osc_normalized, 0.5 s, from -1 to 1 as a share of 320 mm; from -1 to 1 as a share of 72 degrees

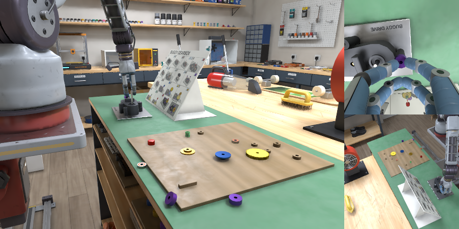R 572 546 77, 8 1 -100, 16 99 2, 8, tips 15 -11 147, 18 12 148, -18 6 145, -18 -4 146. Base. Camera 288 -566 289, 39 88 -27, 91 -41 0

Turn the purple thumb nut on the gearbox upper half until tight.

[-0.003, -0.009, 0.000, 0.000, -0.003, -0.168, 1.00, 0.000, 0.000, 0.000, 0.000, 0.000, 0.000, 0.000, 0.000, 0.000, 0.000, 0.000, 0.000, 0.000, 0.000, 0.000]
